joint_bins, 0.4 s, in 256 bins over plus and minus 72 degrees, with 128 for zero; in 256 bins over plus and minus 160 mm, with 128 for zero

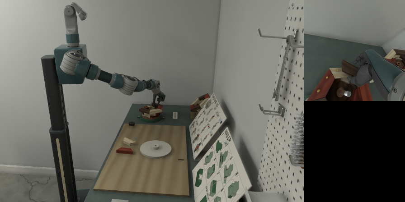R joints 64 -5 -86 50 69 -40 11, 592 240 960, -13 12 -98, 69 73 0, 28, tips 14 17 124, 15 77 125, 6 44 73, -10 40 63, -22 40 57. Torso joints 871. Base. Camera 335 -1541 1648, 12 93 -35, 99 -12 0

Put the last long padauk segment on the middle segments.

130 147 132 151 134 121 123 76 128 128 128 128 128 128 128 128 128 128 128 130 128 128 129 128 128 128 128
